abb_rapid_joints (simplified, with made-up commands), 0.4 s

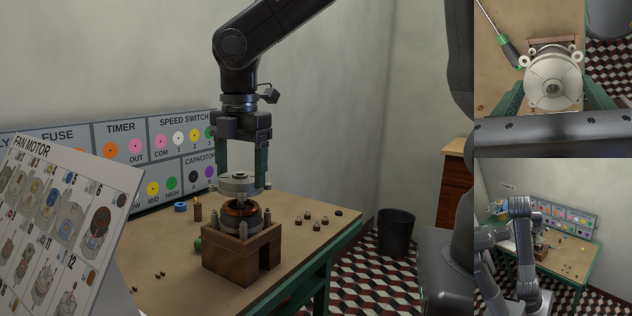R joints -18 28 96 0 56 -56, 489 70 200, 0 0 -100, -96 28 0, 82. Torso joints 503. Base. Camera 243 608 381, 41 -88 -24, -91 -42 -1
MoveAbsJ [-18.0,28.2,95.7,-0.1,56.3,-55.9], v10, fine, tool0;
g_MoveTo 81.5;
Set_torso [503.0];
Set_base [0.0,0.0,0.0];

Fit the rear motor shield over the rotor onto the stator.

MoveAbsJ [-18.0,28.5,95.9,-0.1,55.8,-55.9], v10, fine, tool0;
g_MoveTo 71.5;
Set_base [-0.1,-0.1,0.0];
